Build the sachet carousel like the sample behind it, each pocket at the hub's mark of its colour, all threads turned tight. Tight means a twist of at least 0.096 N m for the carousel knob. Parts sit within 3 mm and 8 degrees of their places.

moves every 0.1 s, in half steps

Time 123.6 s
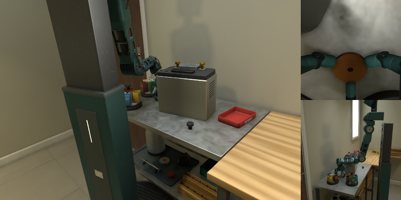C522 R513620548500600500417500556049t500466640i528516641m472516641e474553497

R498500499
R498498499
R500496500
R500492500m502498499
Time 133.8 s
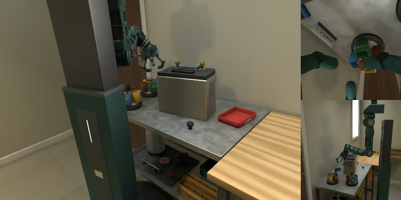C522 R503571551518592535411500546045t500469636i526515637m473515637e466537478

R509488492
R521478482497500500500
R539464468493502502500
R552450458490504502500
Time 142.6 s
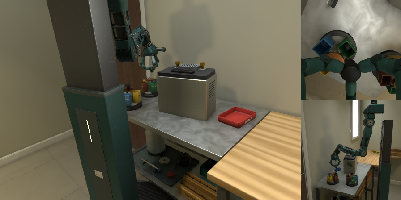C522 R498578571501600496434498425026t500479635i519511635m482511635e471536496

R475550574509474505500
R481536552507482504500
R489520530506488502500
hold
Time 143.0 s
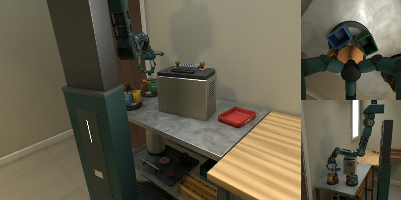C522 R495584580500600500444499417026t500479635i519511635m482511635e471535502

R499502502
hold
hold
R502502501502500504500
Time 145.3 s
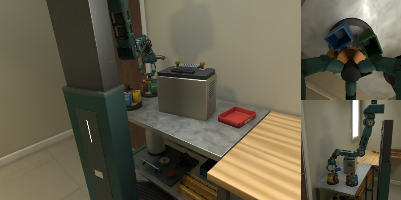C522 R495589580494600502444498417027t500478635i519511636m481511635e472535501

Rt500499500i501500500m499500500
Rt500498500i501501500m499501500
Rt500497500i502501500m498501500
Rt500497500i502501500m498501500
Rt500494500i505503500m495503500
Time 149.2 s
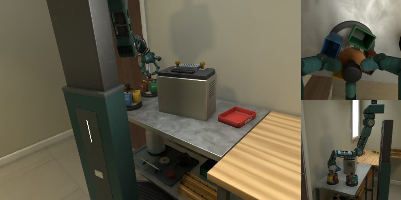C522 R495589580500600499411500455036t500474635i523513636m477513636e470533507

R501500498502394501500t500498501
R501498498500400500500t500502501i499499500m501499500
R502500501501436498500t500505501i496497500m504498501
hold
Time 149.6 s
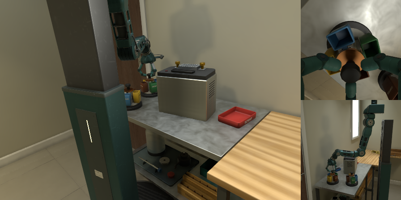C522 R495589580500600500457500410034t500475636i522513636m478513636e472535500

R500500500500504500500t500504500i496498500m504498500
R500500500500516500500t500499499i499500499m501499499
R500500500500548500500t500500498i497498497m504498497
R501500498499584502500t500502497i495497496m506497496
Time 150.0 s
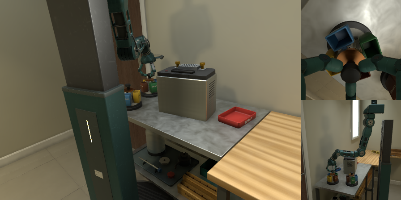C522 R495589580500600500444500417029t500477636i519511636m480512636e471535501

R500500500500604500500t500503498
R500500503500610500500t500503499i495497498m506496497
R500498503500610500500t500504499i495497498m507496496
R502498501498610499500i495497497
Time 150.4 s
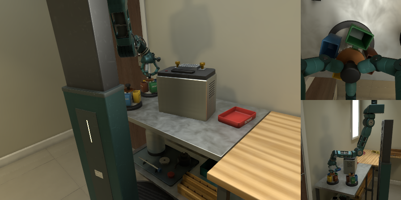C522 R494589580499600500402499481026t500478635i518510635m481511636e470532511

R503500503498612499500
R503500503500610500500i495497497
R503498503500586500500t500501499i498499499m503499499
R504498501499552502500t500499500i500500501m499500500
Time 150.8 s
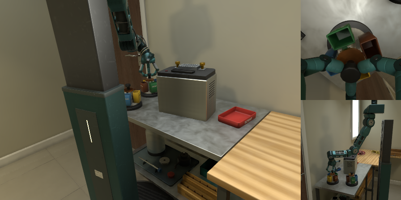C522 R494589580501600501415500553027t500479635i518510635m481511636e472525524

R504500501499508502500t500498500i501500500m499501500
R503500500499468502500t500498500i501500500m498501500
R500502500499430502500t500497500i501500499m498501500
R498502499500404503500t500497500i501501499m498501500
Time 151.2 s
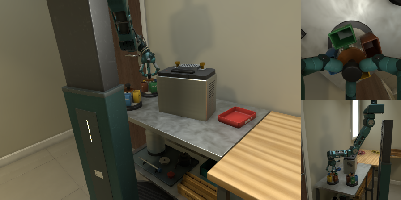C522 R495589580500600500407500537032t500476635i521512636m479512636e471527522

R498500499502392501500
R501500498500390500500
R501500498500390500500i501501500m499501500
R500500500502392501500t500499501i502501501
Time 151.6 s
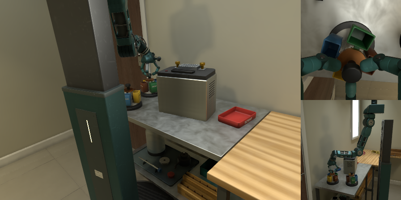C522 R495589580500600499409499459035t500474635i522513635m478513636e470533508

R500502500502392501500
R501500498501396498500t500501501i500500501m500500501
R501500498501428498500t500505501i497498501m504498501
hold
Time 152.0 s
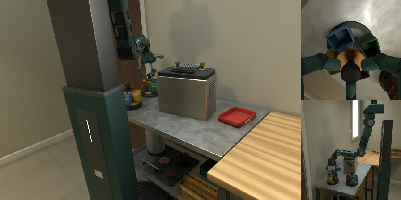C522 R495589580500600500456500410035t500475636i522513636m478513637e472535500

R502500501500500500500t500504500i496498500m505497500
R502500501500512500500t500499499i499499499m502499498
R500500500500540500500t500501498i497498498m504498497
R501500498500578500500t500502498i497498497m505497496
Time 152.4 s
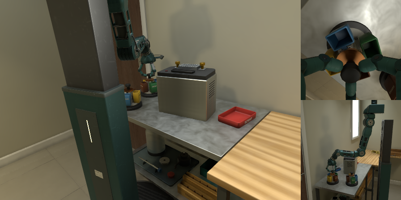C522 R495589580500600500447500415029t500477636i519511636m480512636e471535501

R500500500500602500500t500503498i496498497m506497496
R502500501500610500500t500503498i496498497m506496496
R502500501500610500500t500504498i495497497m507496496
R502498501500610500500m508496496
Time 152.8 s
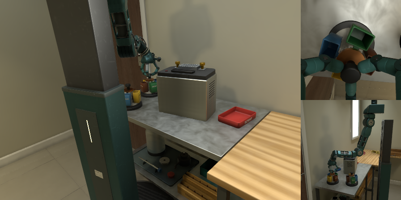C522 R494590580499600500403499477027t500478635i518510634m481511636e470532510

R502498501498612499500
R503498503498612499500m507496496
R503498503500590500500t500502499i498499499m503498498
R503498500500560500500t500499500i499500500m499500500
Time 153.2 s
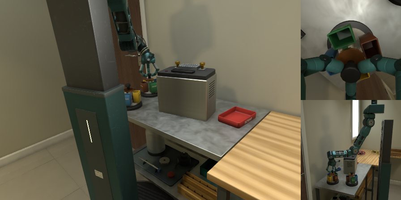C522 R494590580501600500414500551027t500478635i518511635m481511636e472526524

R503498500499518502500i501500500
R503500500499476502500t500498500i501501500m498501500
R502500501500436503500t500497500i501501499m498501500
R500502500500408503500t500497500i501501499m497501500
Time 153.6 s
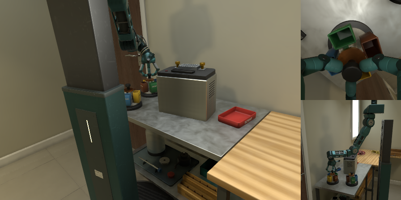C522 R495589581500600500409500540031t500476635i521512635m479512636e471526522

R498500499500394500500
R498500499500390500500
R500500497500390500500
R501500498502392501500t500499501i501501501
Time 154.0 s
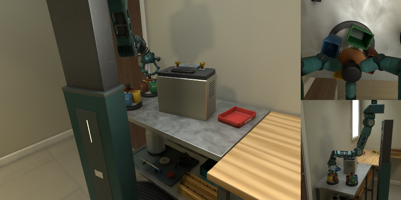C522 R495589580500600499407500463035t500474635i522512635m477513636e470533509

R501502498502392501500m499500500
R503500500500394500500t500499501
R502500501501418498500i501501501
R502500501503460500500
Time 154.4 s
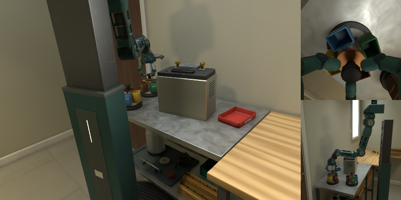C522 R495589580500600500455500410037t500473636i523513636m477513636e472535501

hold
hold
hold
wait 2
R500500497
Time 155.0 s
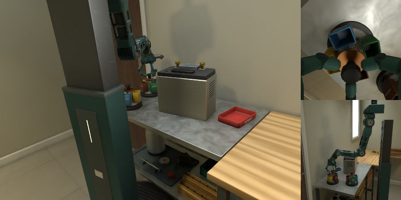C522 R495589580500600500460500409037t500473636i523513636m477513636e472535500

hold
hold
hold
R500500500500502500500t500505500i496498500m504498500
R500500500500504500500
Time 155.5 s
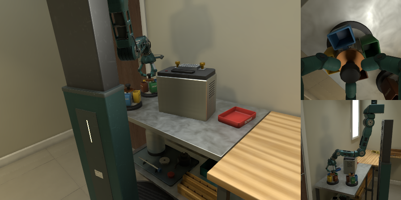C522 R495589580500600500459500409036t500474636i523513636m477513636e472535500

R500500500500508500500t500505500i496498500
R500500500500518500500t500499500i499500500m501500500
R500500500498552499500t500500498i498499498m503498498
R500502500498586499500t500502498i496497497m505497497
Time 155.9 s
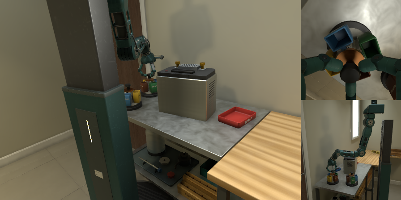C522 R495589580500600500442500418030t500476636i519511636m479512636e471535501

R500500500500604500500t500504498i495497497m506497497
R502500501500610500500m506497497
R502500501500612500500t500504498i496497498m506496497
R502498501500610500500t500504498i495497497m507496496
